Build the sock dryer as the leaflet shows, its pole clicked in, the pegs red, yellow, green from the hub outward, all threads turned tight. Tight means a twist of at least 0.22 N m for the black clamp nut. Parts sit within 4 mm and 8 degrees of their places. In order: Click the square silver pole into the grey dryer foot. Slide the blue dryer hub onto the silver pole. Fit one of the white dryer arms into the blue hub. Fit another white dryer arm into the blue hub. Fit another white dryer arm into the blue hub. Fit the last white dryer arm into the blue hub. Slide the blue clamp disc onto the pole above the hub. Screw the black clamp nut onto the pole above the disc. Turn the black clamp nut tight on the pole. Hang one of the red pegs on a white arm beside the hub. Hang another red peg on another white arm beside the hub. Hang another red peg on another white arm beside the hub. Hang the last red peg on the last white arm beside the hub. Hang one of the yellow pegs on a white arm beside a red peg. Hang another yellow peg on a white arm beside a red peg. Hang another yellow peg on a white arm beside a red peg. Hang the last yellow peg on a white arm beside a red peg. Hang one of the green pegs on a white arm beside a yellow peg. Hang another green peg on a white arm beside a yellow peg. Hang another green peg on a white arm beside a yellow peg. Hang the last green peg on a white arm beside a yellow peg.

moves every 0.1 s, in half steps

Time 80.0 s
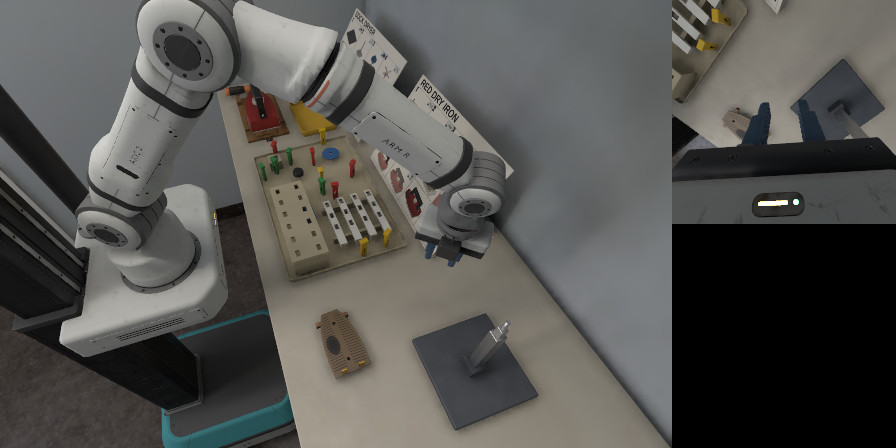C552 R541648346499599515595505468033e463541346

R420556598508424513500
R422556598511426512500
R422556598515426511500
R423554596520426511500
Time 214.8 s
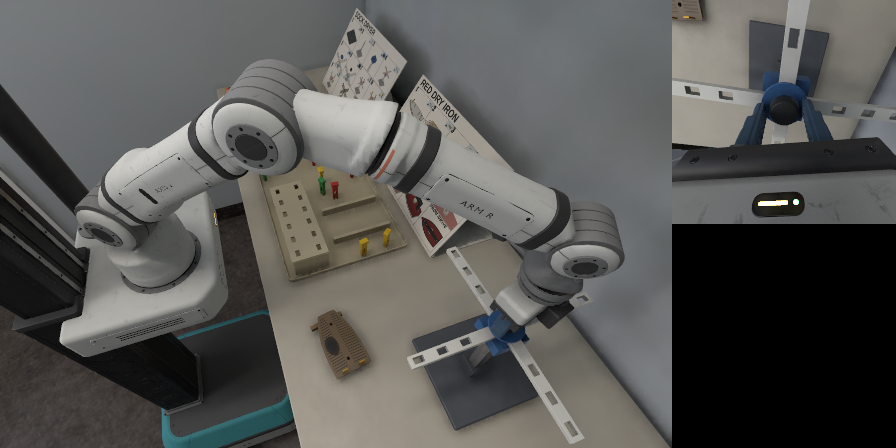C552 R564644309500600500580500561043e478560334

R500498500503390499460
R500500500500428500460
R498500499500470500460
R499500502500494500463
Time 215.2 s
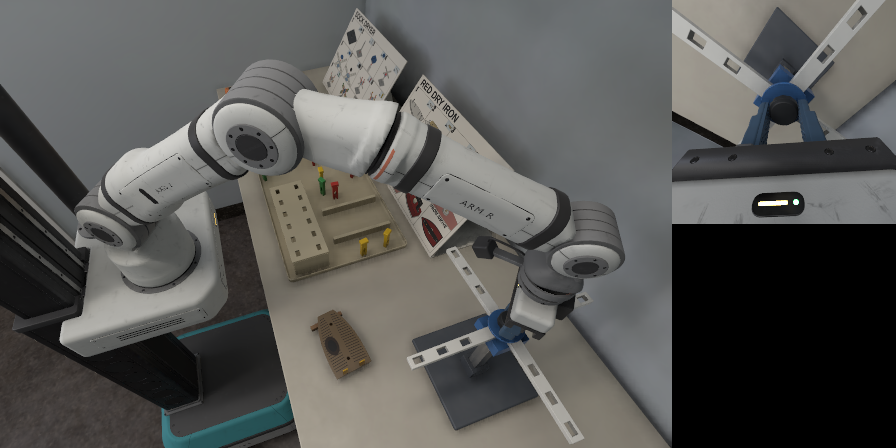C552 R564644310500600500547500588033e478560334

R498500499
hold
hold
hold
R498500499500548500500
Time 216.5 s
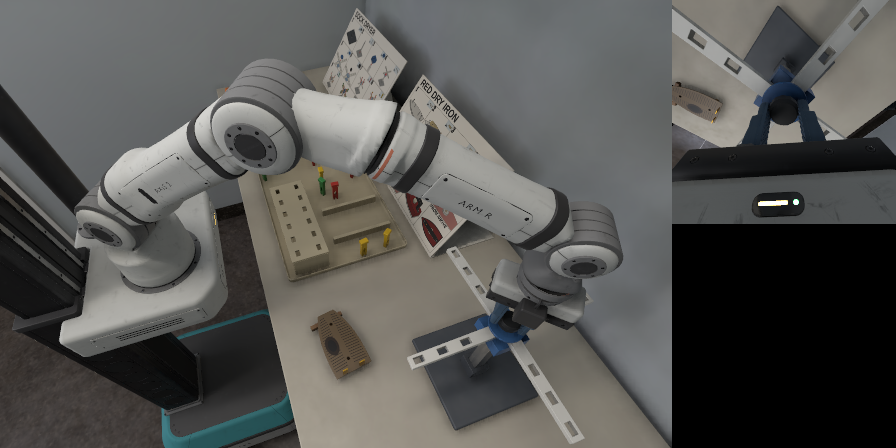C552 R564644309500600500583500444032e478560334

R500500500499618502500
R500500500499618502500
R500500500499618502500
R500500500500618500500
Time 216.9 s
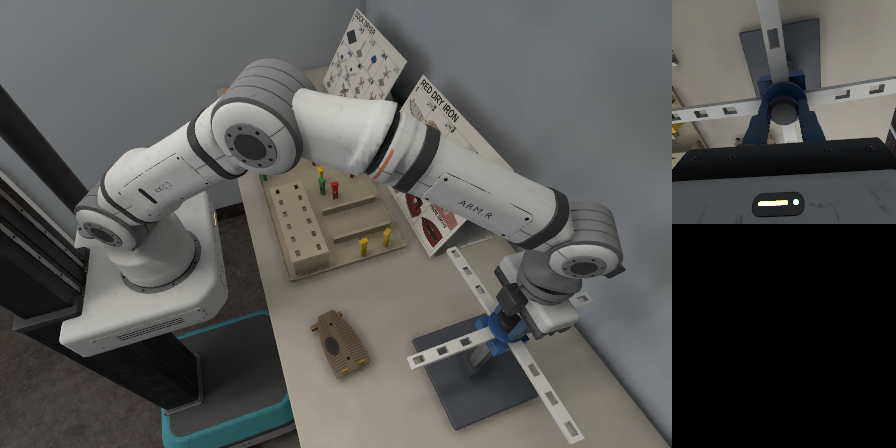C552 R564644310500600500515500401032e478560334

R501500498500618500500
R501500498500618500500
R501500498499620502500
R501500498499620502500
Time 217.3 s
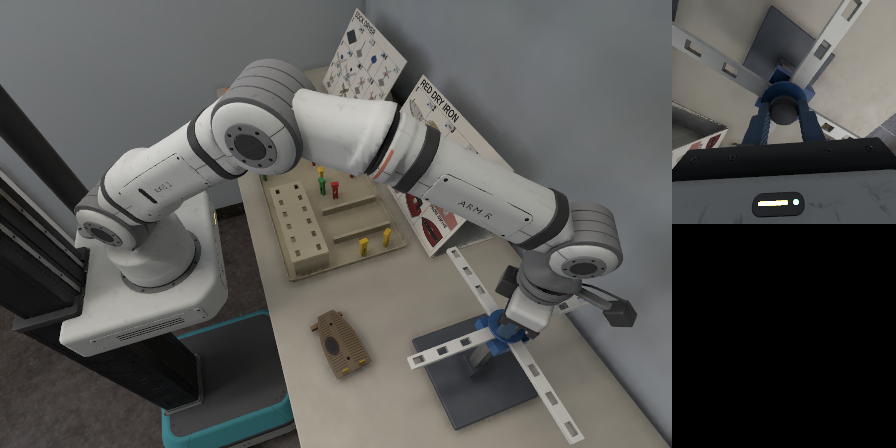C552 R564644310500600501436500423032e478560334

R501500498497618501500
R501500496497618501500
R501500496497618501500
R499500496497618501500
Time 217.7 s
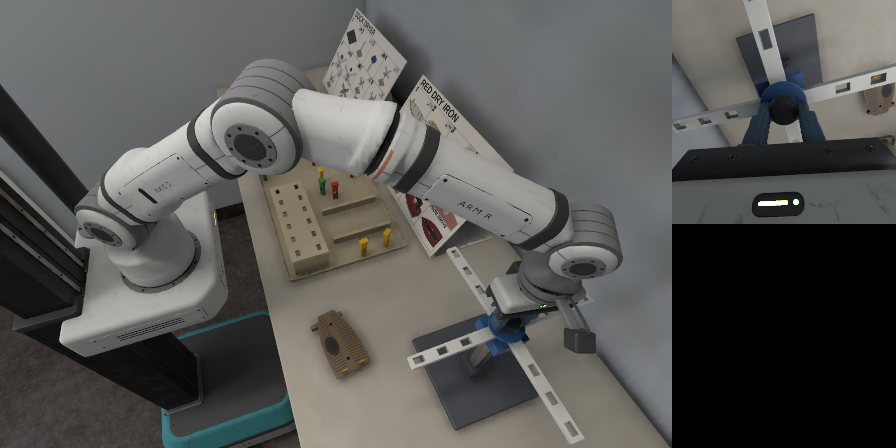C552 R564644310500600501401501485032e478560333

R499500496497618501500
R499500497499618502500
R499500497499618504500
R499500497499618504500
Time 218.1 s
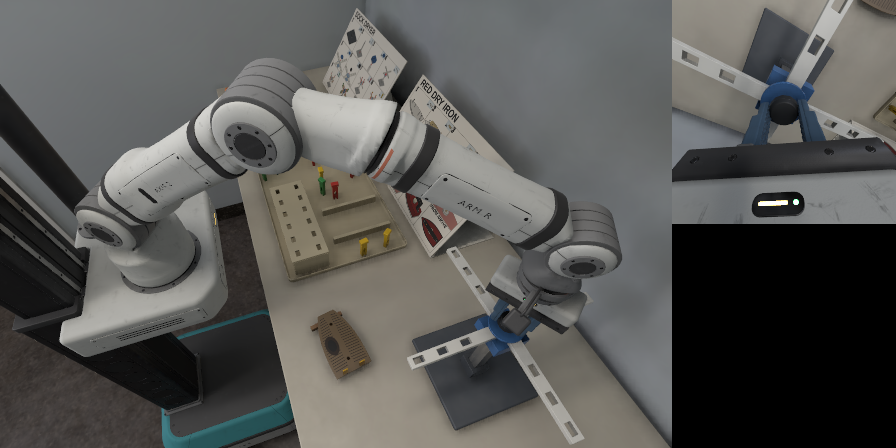C552 R564644310501600500430500571032e478560334

R499500497499618502500
R499500497499618502500
R499500497499612502500
R498500499499572502500
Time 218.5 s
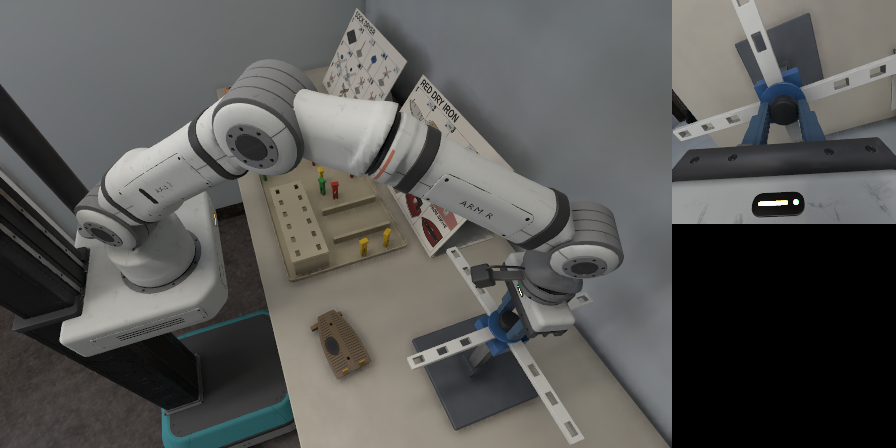C552 R564644310500600500494500600032e478560334

R498500499500530500500
hold
hold
R498500499500500500510
hold
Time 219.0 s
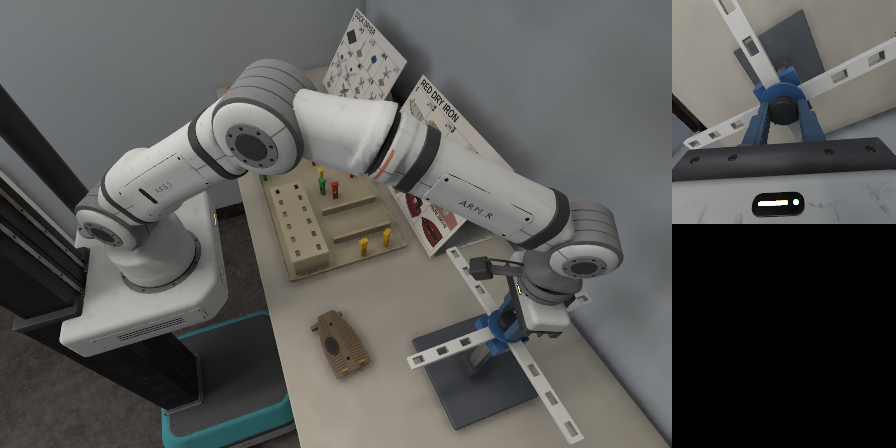C552 R564644310500600500507500600032e478560334

hold
hold
R500500500500492500500
R500500500500452500500
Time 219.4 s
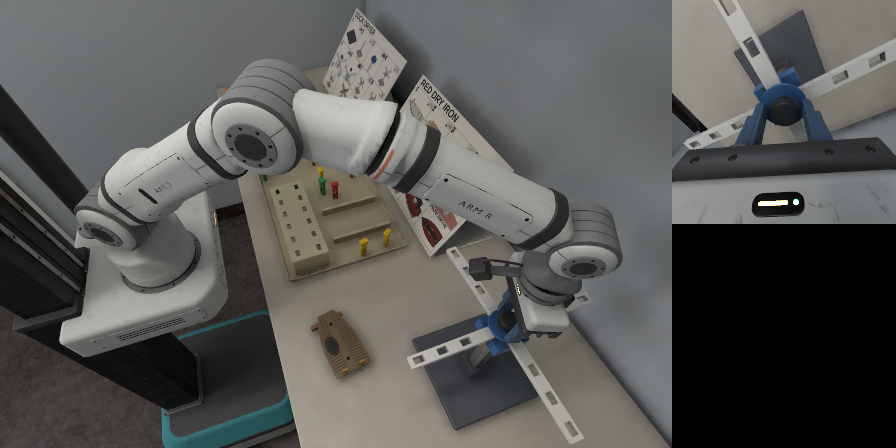C552 R564645310500600500505500600042e478560334

R500498500502410501500
R500498500502388501500
R500500500500382500500
R500500500501382498500
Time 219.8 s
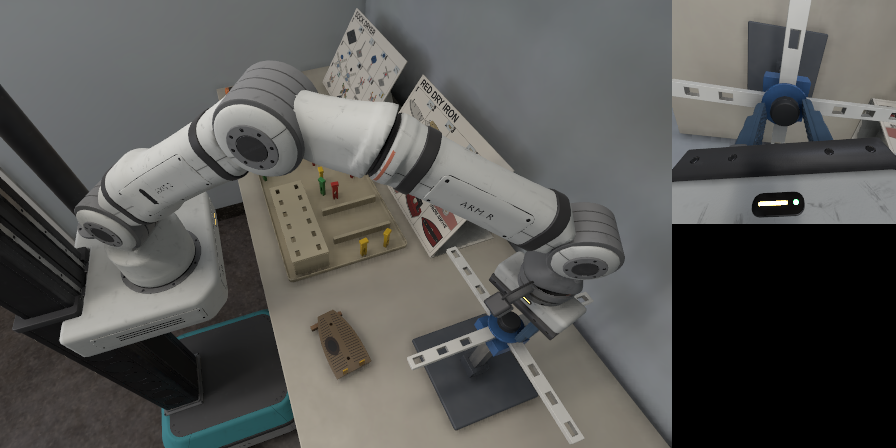C552 R564645309500600500439500579042e479560334

R500498500503382499500
R500498500502382501500
R500500500500382500500
R500500500501382498500
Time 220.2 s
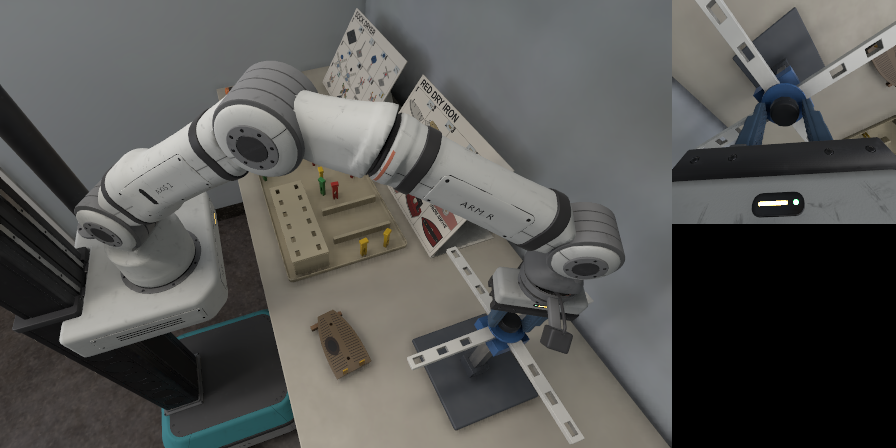C552 R564644310500600500400500508042e479560334

R498500499501382498500
R498500499500382500500
R500500500500382500500
R502500501502382501500
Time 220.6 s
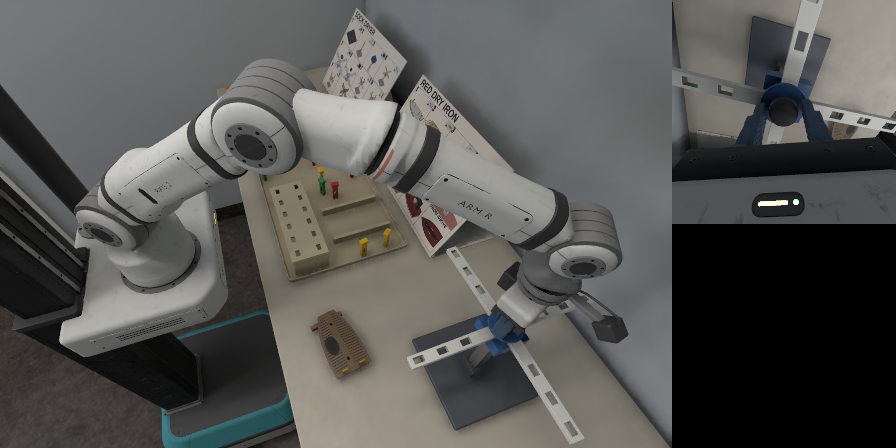C552 R564644309500600500421500439042e478560334

R500500500502382501500
R498500499500382500500
R498498499500382500500
R500498500501382498500
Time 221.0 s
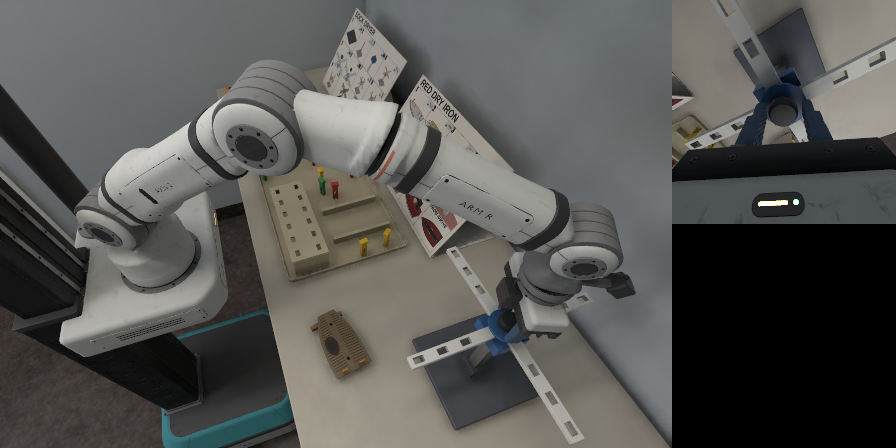C552 R564644309500600500502500400042e478560334

R500500500503382499500
R500500500500382500500
R500498500500382500500
R500500500500382500500
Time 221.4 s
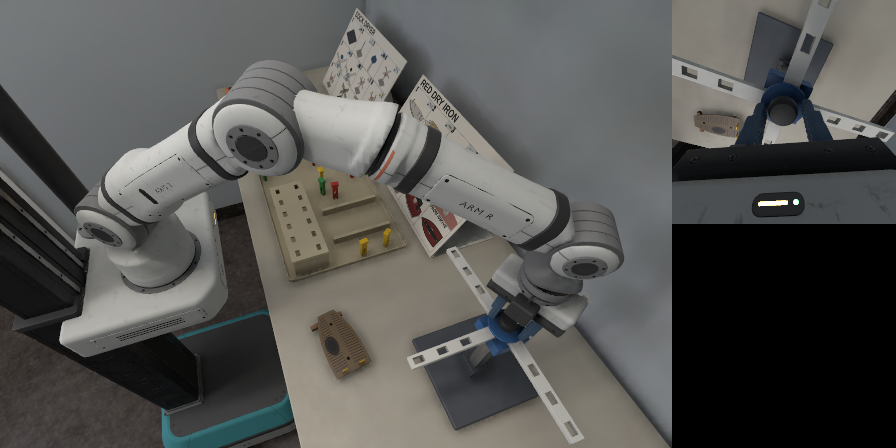C552 R564644310500600500576500435042e479560334

R500500500501382498500
R500500500501382498500
R500498500500382500500
R498500499500382500500
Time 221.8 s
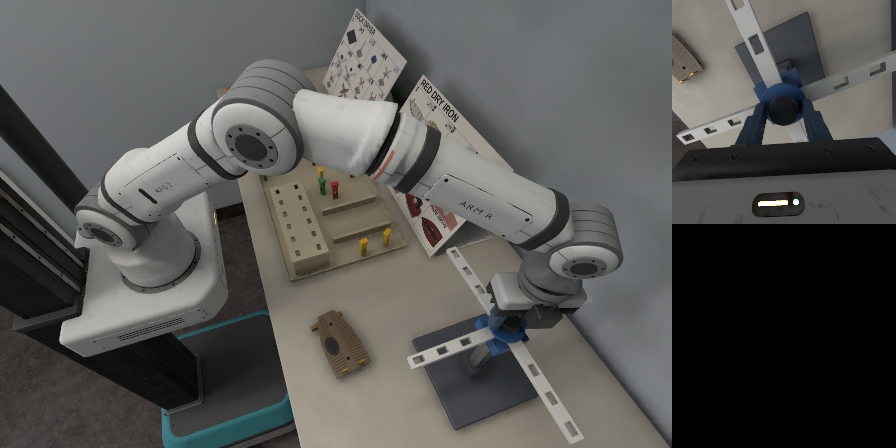C552 R564644309500600500599500512042e479560334

R500500500502382501500
R500498500502382501500
R500498500501388498460
R500500500501428498460
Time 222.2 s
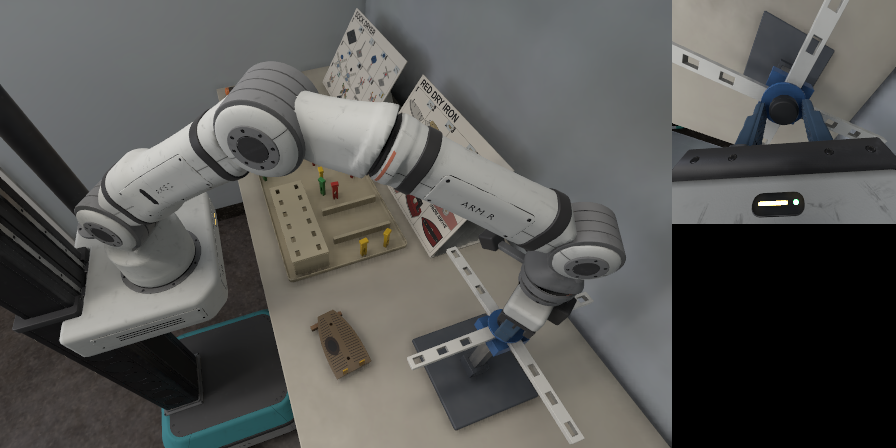C552 R564644309500600500558500581042e479560334

R498500499500472500460
R500500500500496500462
hold
hold
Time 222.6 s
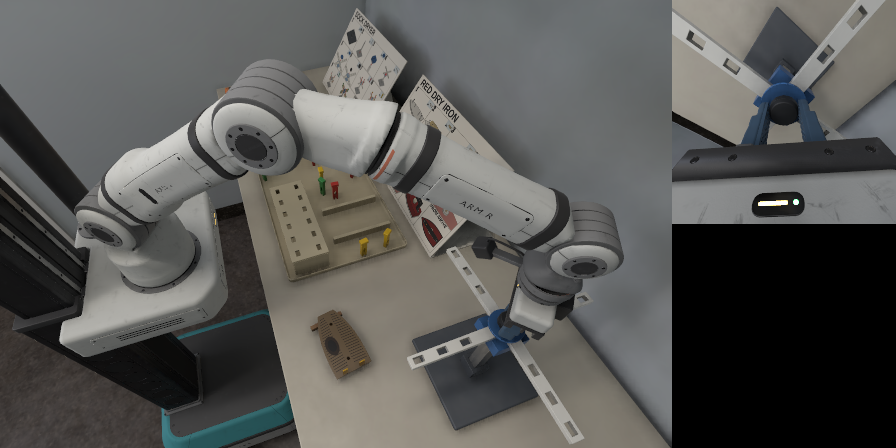C552 R564644310500600500548500588033e478560334

hold
hold
R498500499500546500500
R500500500500592500500
R500500500500616500500
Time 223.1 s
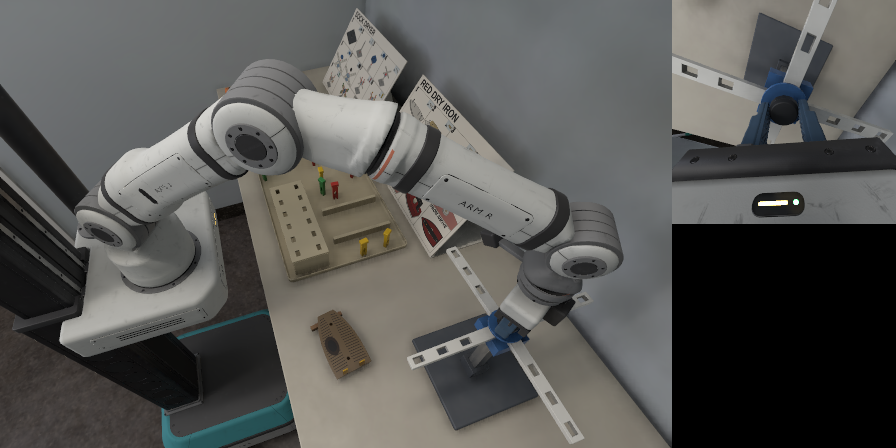C552 R564644310500600500579500562033e478560334

R500500500499618502500
R500500500499618502500
R500500500499618502500
R500500500499618502500
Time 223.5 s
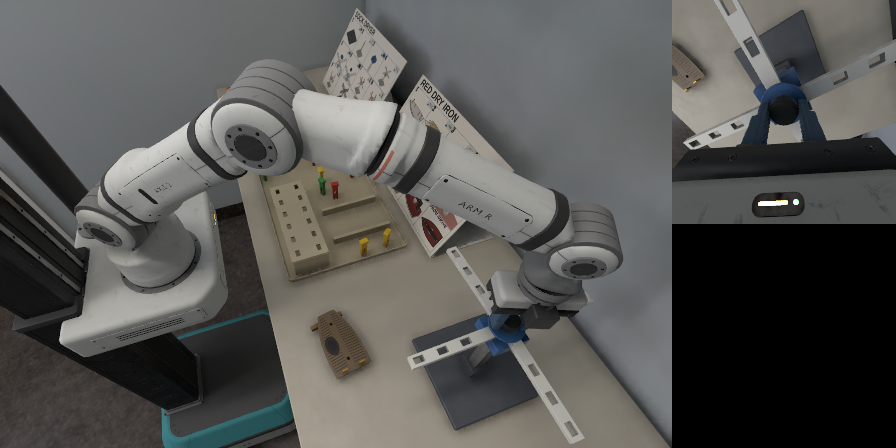C552 R564644310500600500599500483033e478560334

R500500500499618502500
R500500500499618502500
R500500500499618502500
R500500500499618502500
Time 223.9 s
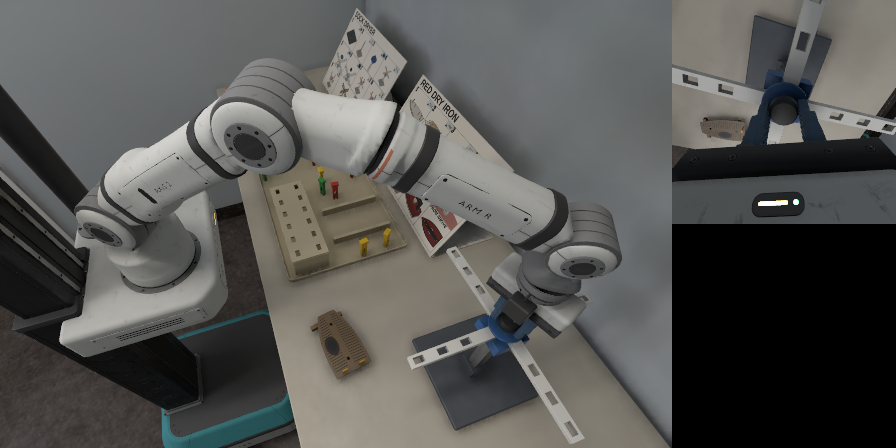C552 R564644310501600500562500422033e478560334

R500500500499618502500
R501500498499618502500
R501500498499618502500
R501500498500620500500
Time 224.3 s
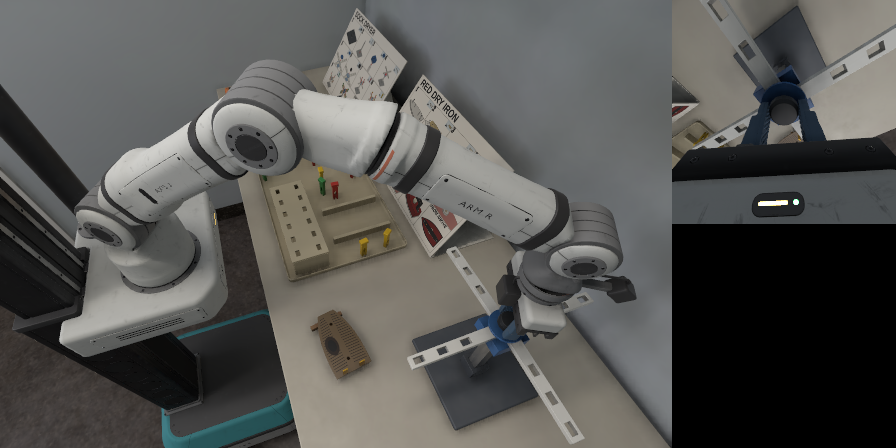C552 R564644310500600500474500404033e479560334

R501500498500620500500
R501500498497618501500
R501500498497618501500
R501502498497618501500
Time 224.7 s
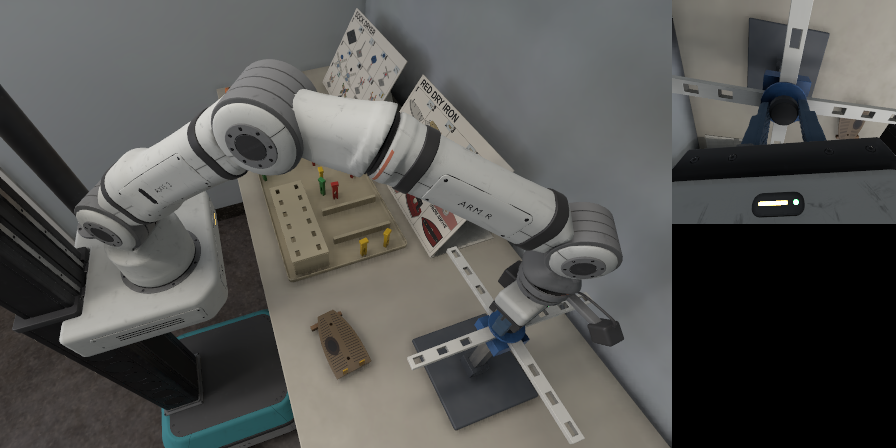C552 R564645310500600500411500455033e478560334

R501502498499618502500
R501502498499618502500
R501502498499618502500
R499502497499618502500
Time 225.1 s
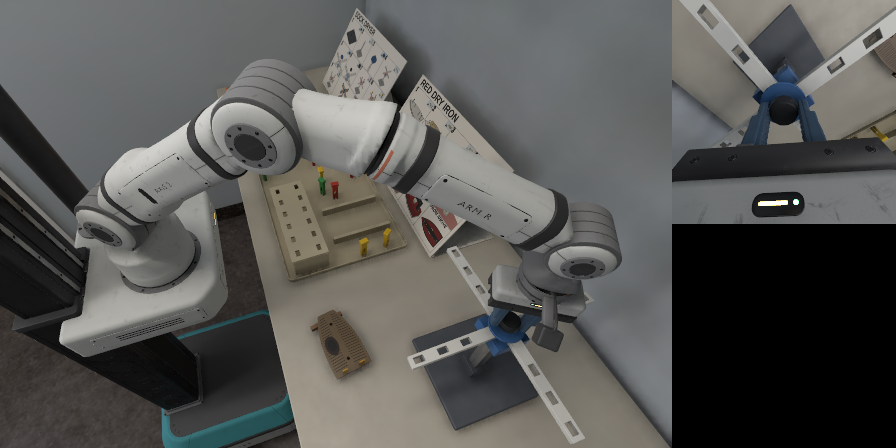C552 R564645310501600500404501526033e478560334

R499502497499618502500
R499502497499618504500
R499502497499618504500
R499502497499618502500
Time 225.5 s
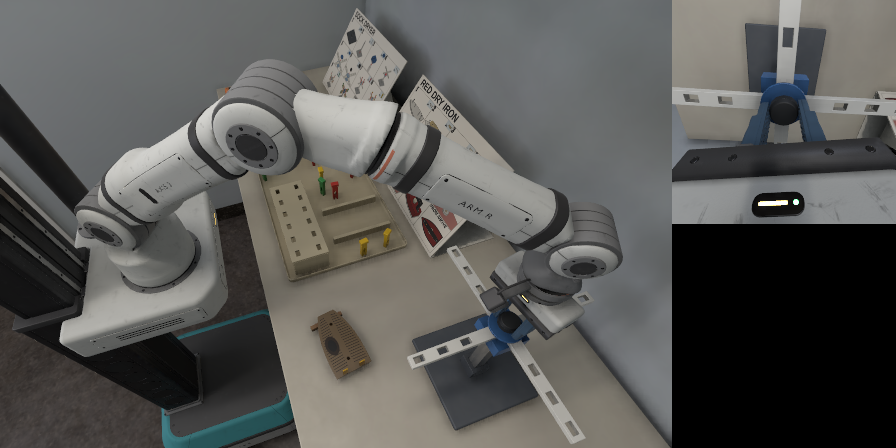C552 R564645310500600500464500593033e478560334

R499502497499612502500
R499502497499572502500
R498500499500530500500
hold
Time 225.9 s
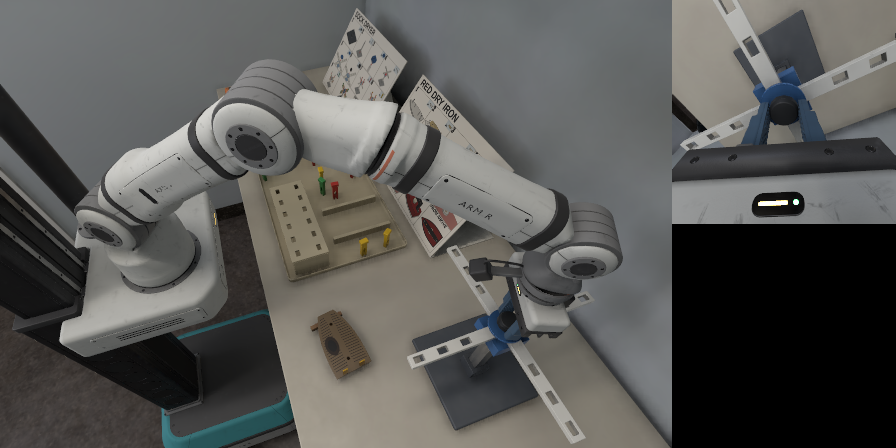C552 R564645310500600500506500600033e478560334

hold
R500500500500498500510
R500500500500498500509
hold
R498500499500500500500
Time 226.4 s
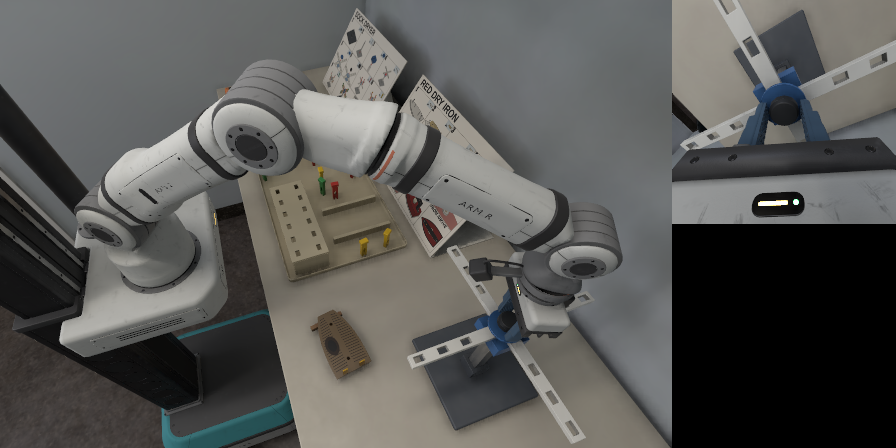C552 R564645310500600500506500600042e478560334

R500500500500494500500
R500500500500456500500
R500500500500414500500
R500498500502392501500
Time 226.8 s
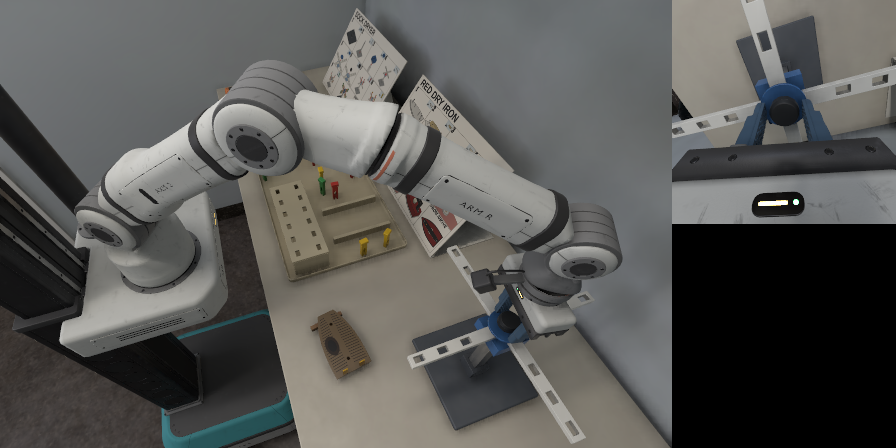C552 R564645310500600500477500597042e479560334

R500498500502388501500
R500500500501388498500
R500500500501388498500
R500498500500388500500
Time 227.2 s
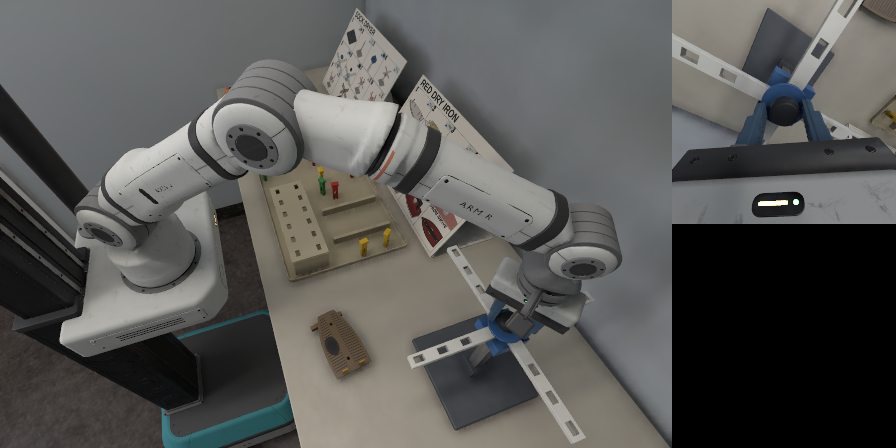C552 R564645310500600500420500560042e478560334

R500500500500388500500
R500500500502388501500
R498498499502388501500
R498498499500386500500
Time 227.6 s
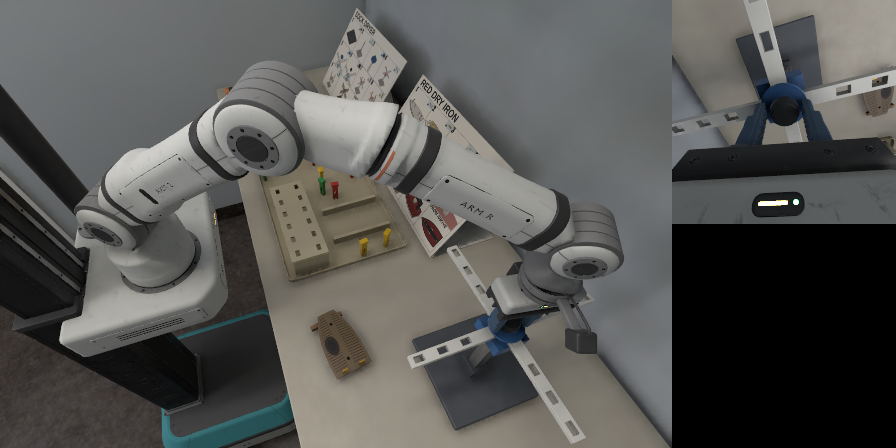C552 R564645310500600500401500485042e479560334

R500500500501386498500
R500500500503388499500
R500500500502388501500
R500500500500388500500
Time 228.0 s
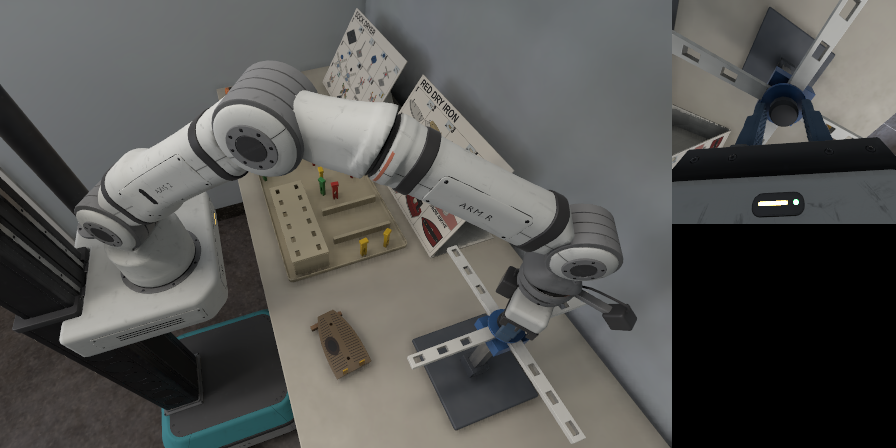C552 R564645309500600500450500413042e479560333

R500500500500388500500
R498498499500388500500
R500500500500388500500
R500500500501388498500
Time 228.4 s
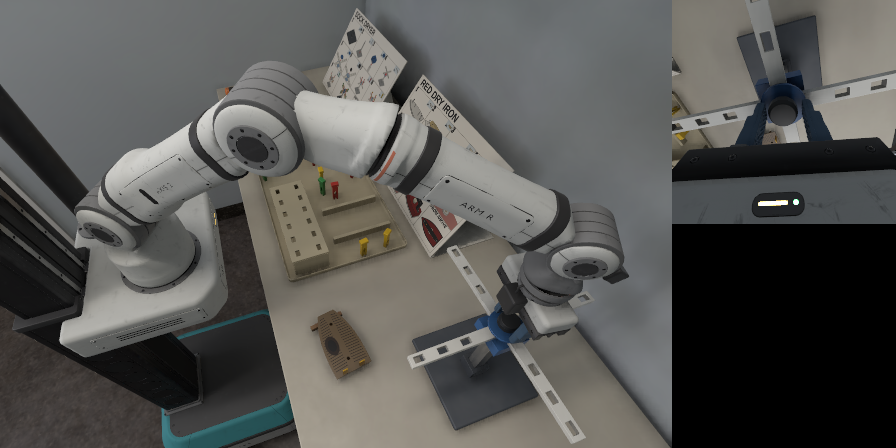C552 R564645309500600500517500402042e479560334

R500500500503386499500
R498498499502386501500
R500500500500388500500
R500500500501388498500
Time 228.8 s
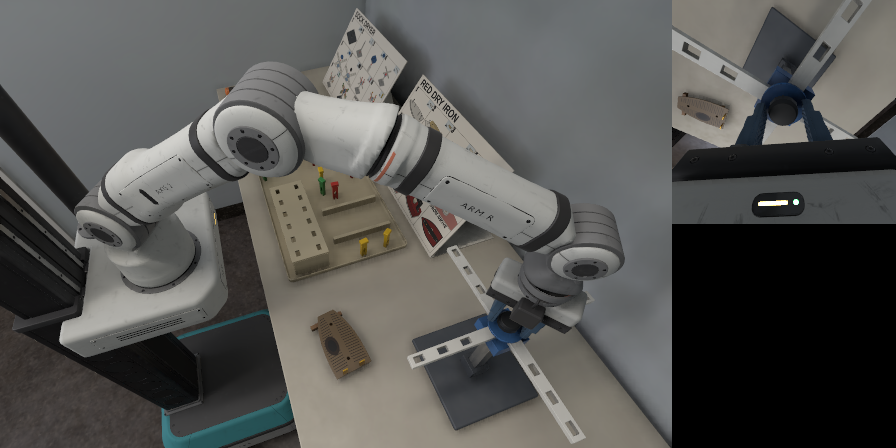C552 R564645310500600500588500452042e479560333

R500500500501388498500
R498498499501388498500
R500498500500394500460
R500498500500432500460
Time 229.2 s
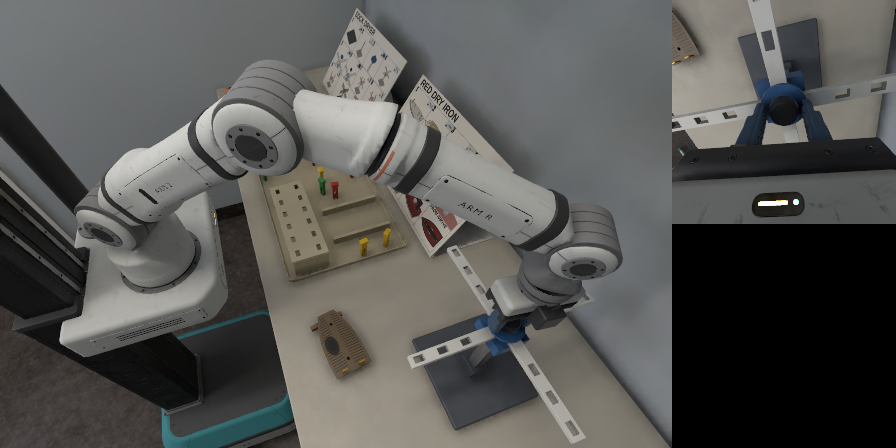C552 R564645310500600500596500528041e479560334

R500500500500472500460
hold
hold
hold
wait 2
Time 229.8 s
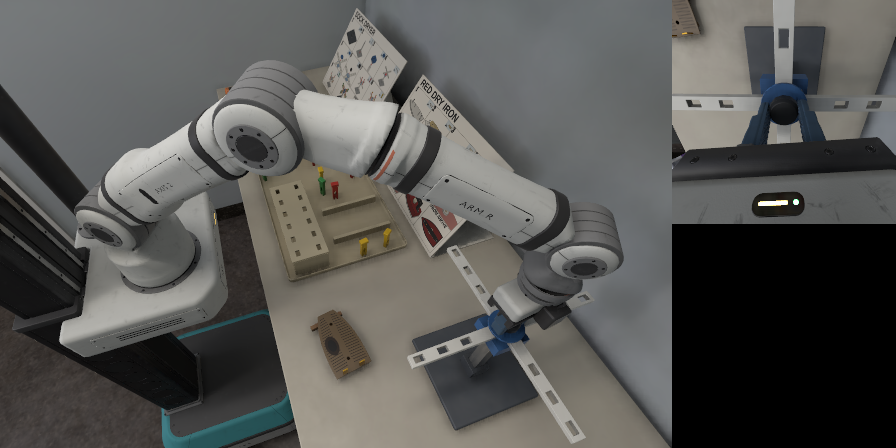C552 R564645310500600500592500540032e479560334

R500500500500546500500
R500500500500590500500
R500500500500612500500
R500500500500612500500
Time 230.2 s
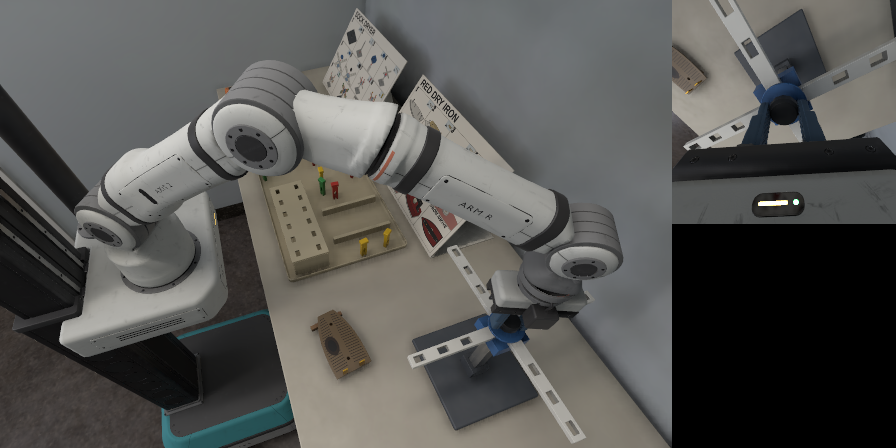C552 R564645310500600500598500481032e478560334

R500500500499612502500
R500502500499612502500
R500502500499612502500
R502502501499614502500
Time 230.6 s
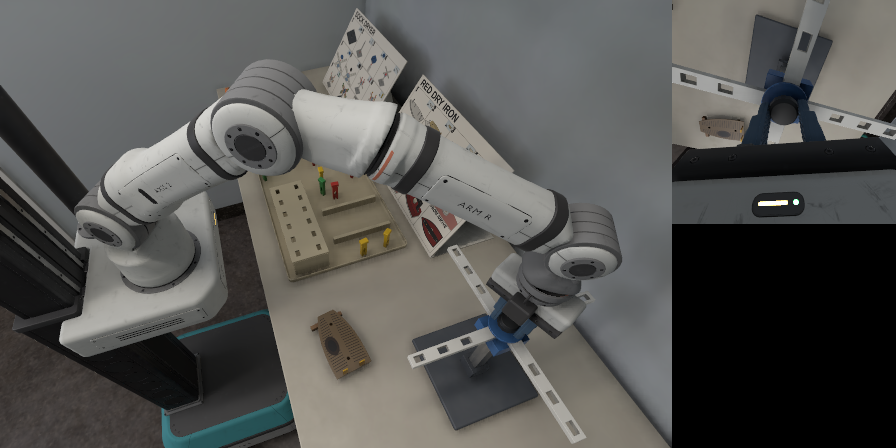C552 R564645310500600500564500423032e478560333

R502502501499614502500
R502502501499612502500
R503502499499612502500
R503502499498610499500
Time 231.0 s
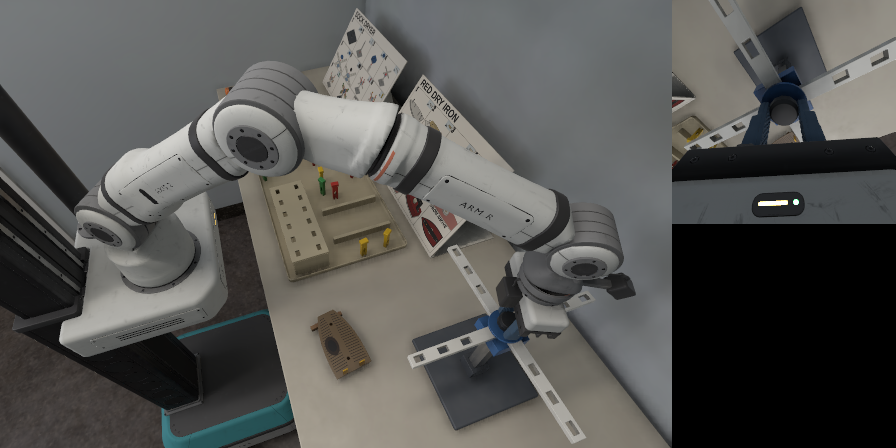C552 R564645310500600500481500402032e479560334

R501502498498586499500
R500500500500470500500
hold
hold
